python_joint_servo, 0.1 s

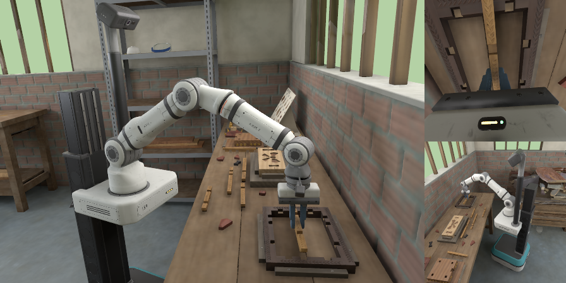R joints 1 51 68 0 60 67, 738 -15 56, 0 0 -100, -93 -37 0, 15. Torso joints 438. Base. Camera 934 -837 554, -48 83 -28, 87 48 -5
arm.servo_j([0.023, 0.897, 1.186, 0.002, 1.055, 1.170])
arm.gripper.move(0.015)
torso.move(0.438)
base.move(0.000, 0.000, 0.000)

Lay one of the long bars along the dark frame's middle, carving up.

arm.servo_j([0.023, 0.903, 1.189, 0.002, 1.046, 1.167])
arm.gripper.move(0.000)
